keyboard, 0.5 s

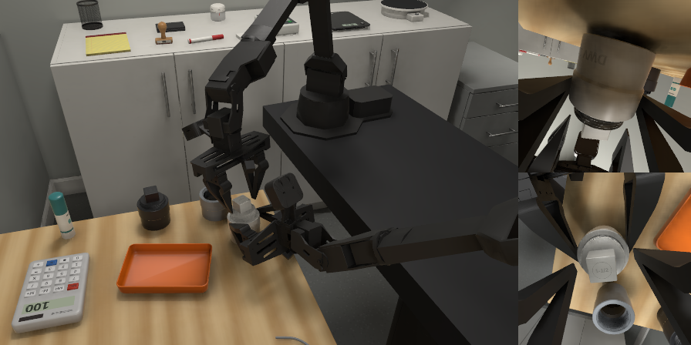R -36 485 617, 11 99 -12, -70 -2 -72, 56. L -27 525 611, -66 25 71, -73 0 -68, 58. Camera 573, 0 57 82, 100 0 0

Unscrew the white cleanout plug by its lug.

R> d1 f2 w2 x36 L> x4
